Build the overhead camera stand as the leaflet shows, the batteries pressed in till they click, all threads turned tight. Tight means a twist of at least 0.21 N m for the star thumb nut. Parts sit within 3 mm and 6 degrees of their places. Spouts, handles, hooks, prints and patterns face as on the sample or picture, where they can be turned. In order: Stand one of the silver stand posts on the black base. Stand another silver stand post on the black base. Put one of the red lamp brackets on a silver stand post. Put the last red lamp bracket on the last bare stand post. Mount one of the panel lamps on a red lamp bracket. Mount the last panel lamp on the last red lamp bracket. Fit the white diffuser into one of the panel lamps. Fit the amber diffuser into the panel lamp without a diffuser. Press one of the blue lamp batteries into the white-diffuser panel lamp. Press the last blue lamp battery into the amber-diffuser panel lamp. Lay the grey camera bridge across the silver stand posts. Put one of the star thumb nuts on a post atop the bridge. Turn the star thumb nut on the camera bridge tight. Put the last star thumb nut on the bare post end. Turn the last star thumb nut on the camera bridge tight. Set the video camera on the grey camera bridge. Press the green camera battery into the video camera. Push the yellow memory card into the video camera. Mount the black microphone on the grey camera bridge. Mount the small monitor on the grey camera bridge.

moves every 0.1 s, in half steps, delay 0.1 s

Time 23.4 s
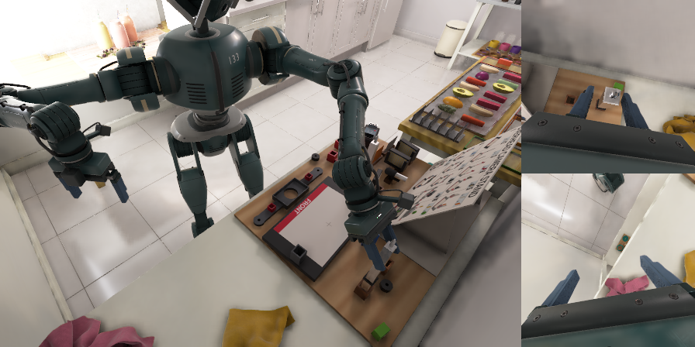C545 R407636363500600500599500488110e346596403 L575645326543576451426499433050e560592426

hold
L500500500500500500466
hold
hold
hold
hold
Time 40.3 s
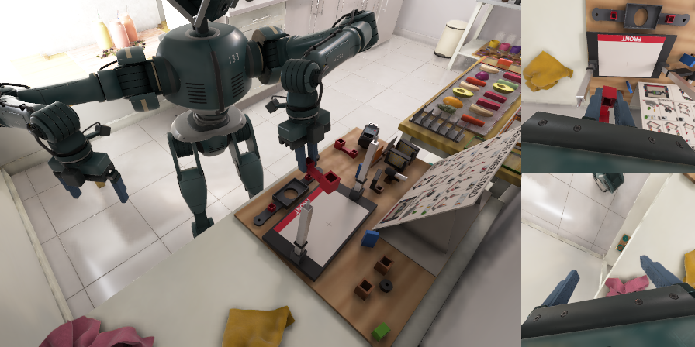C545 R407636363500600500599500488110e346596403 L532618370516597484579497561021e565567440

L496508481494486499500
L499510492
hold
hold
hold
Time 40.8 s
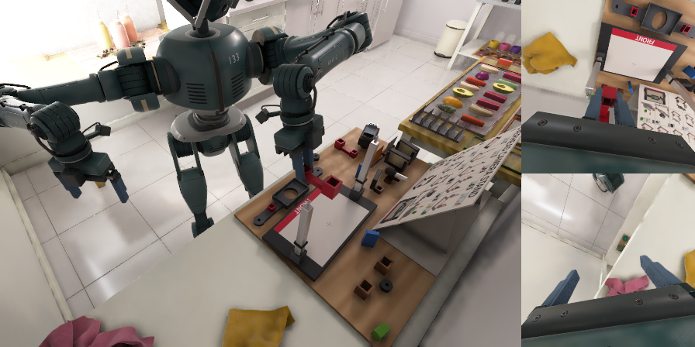C545 R407636363500600500599500488110e346596403 L530618365518597482569501572021e561566437

hold
L490502499
L476504495
L463504491
L459504491498500500500
L463506491
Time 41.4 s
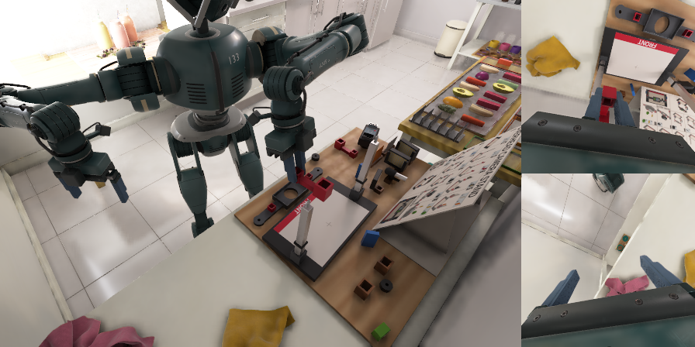C545 R407636363500600500599500488110e346596403 L523619363518597482569501572021e557567433

L471506492
L482504496
L492506499
L496514499
L498522500e498502498
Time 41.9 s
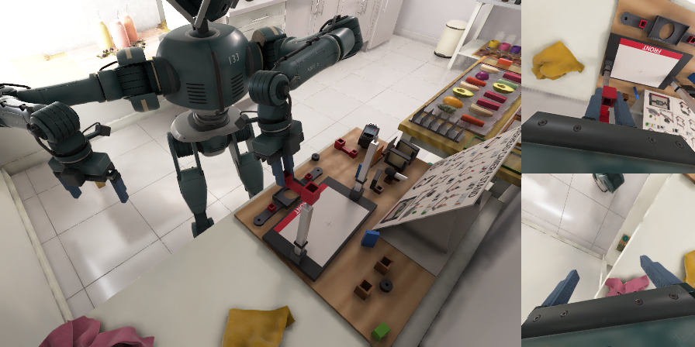C545 R407636363500600500599500488110e346596403 L518621362518597481569501572021e555568431

L500528500
L500530500
L502526500
L500522500
L500524500
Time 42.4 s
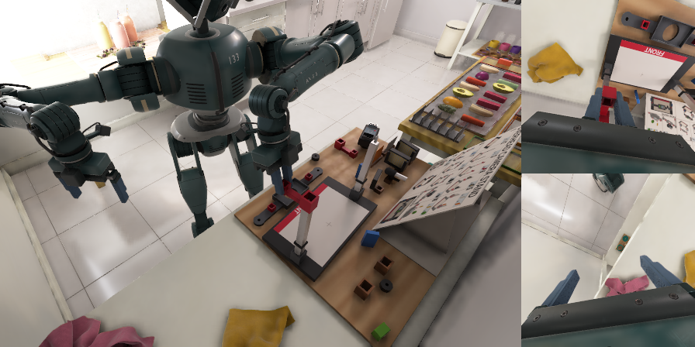C545 R407636363500600500599500488110e346596403 L519628362518597481569501572021e555569430

L500536500
L500550500
L500560500
L500562500e501522490
L500560500e499520490
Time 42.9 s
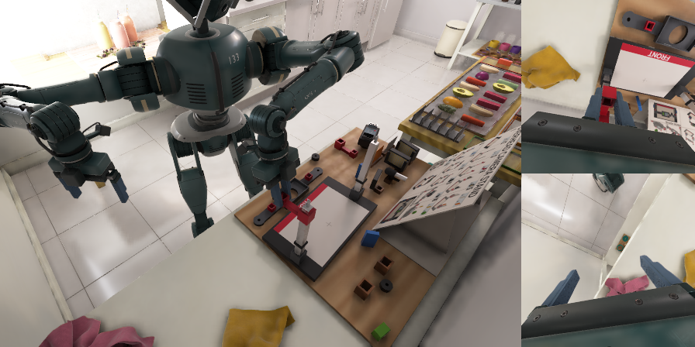C545 R407636363500600500599500488110e346596403 L519640362518597481569501572021e556575428

L500562502e499524490
L500562500
L500564500
L500560500
L500548500
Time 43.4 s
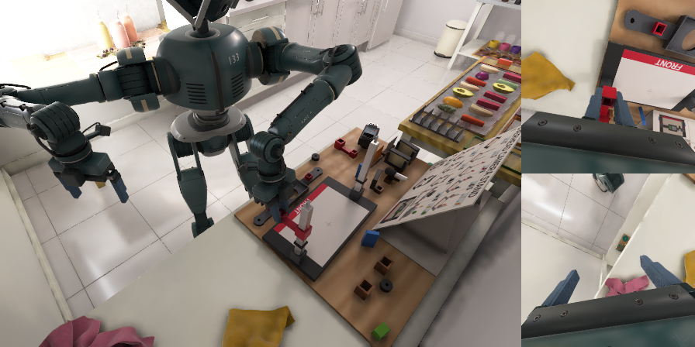C545 R407636363500600500599500488110e346596403 L519658362518597481569501572021e556582426

L500536500
L500522500
L500516502
hold
hold
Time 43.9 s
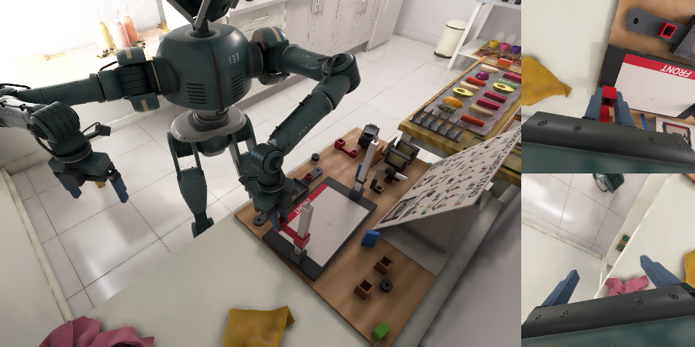C545 R407636363500600500599500488110e346596403 L518665362519596481569501572021e556587424

hold
L502504500502500500514
hold
hold
hold
hold
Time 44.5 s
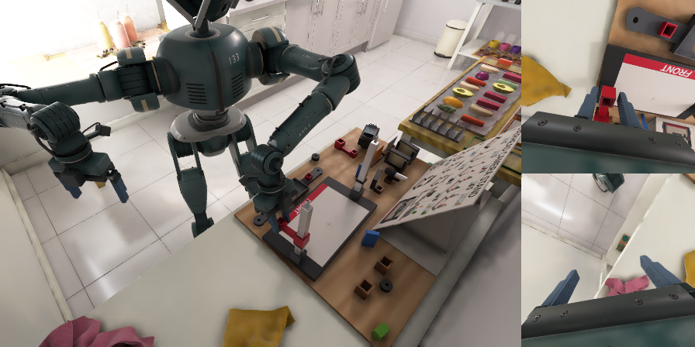C545 R407636363500600500599500488110e346596403 L519666362519596481569501572035e556587424

hold
L496486503500500500507
L493470507e498478504
L491454509e499468508
L491446511e501468510
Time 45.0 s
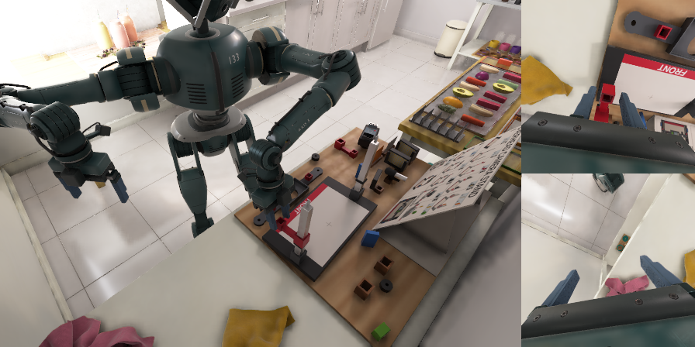C545 R407636363500600500599500488110e346596403 L517660363519596481569501572042e556583425

L494448515502504498500e504470513
L505458525506510497500e510474515
L527482544513520494500
L548504565520530488500
L568520583526540487500
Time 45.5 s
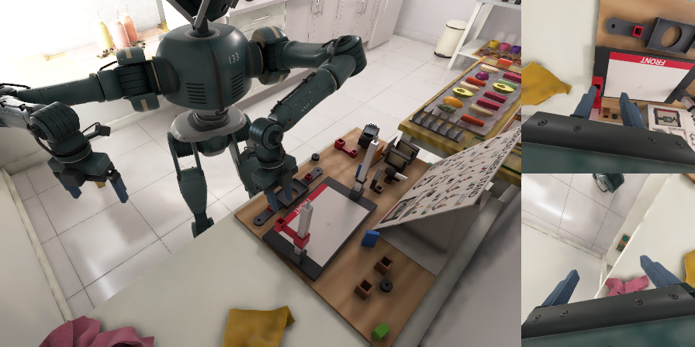C545 R407636363500600500599500488110e346596403 L520652372520597486577493564042e559578429

L578524595530546486500e556498550
L582524601534550486500e555496556
L581522603536550489500e553500557
L582524601538548491500e551506559
L582524599537548493500e545506560
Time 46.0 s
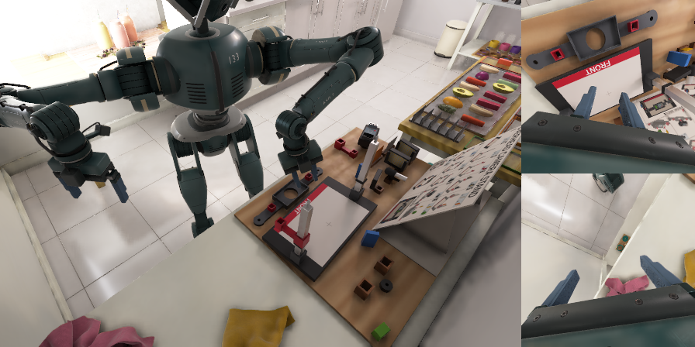C545 R407635363500600500599500488110e346596403 L541658398529596503594471519042e574577443

L582522599539548493500e546514564
L582522601539548495500e549532571
L582524601541546497500e549540577
L580522599540546499500e542544582
L582522601542546501500e535540589
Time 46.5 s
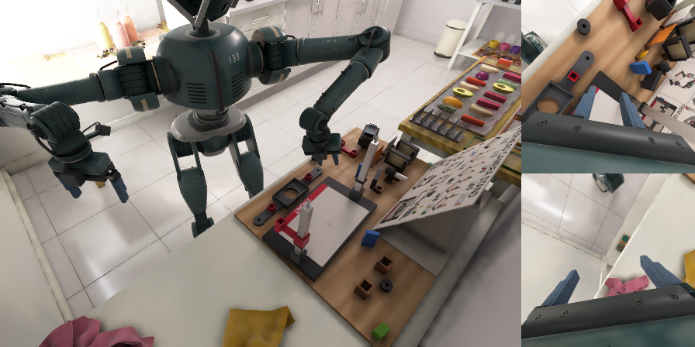C545 R407636363500600500599500488110e346596404 L566665428539589523587472460042e590586467

L580522599542544503500e527540590
L578520597542542505500e520546595
L573520590540538505500e514548595
L559526570530528504500e506540575
L546528548518516502500e501530555
